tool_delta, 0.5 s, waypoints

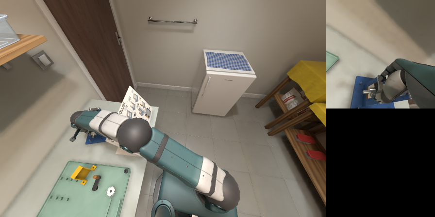R -493 641 298, 0 100 0, -91 0 41, 18, tips 15 22 124, 16 66 124, 7 44 74. Base. Camera 804, 0 80 60, 100 0 0

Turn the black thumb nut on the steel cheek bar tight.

R501522502500500501506t500500500i499511501m500500499 B500500500
